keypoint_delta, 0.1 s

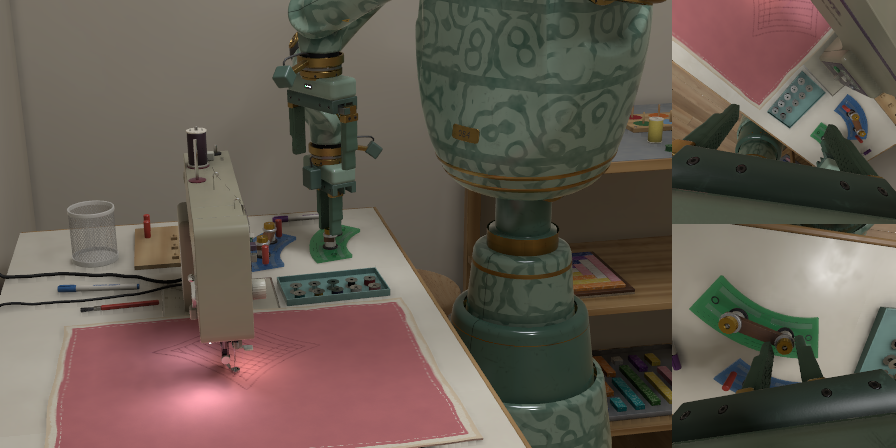R -24 647 1857, 0 100 1, 49 1 -87, 29. L -29 444 1605, 0 100 0, -63 0 78, 110. Base. Camera 696, -1 33 94, 100 2 0

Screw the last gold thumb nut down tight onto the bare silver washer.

R500500498515500476486499526 L500500500 B500500500
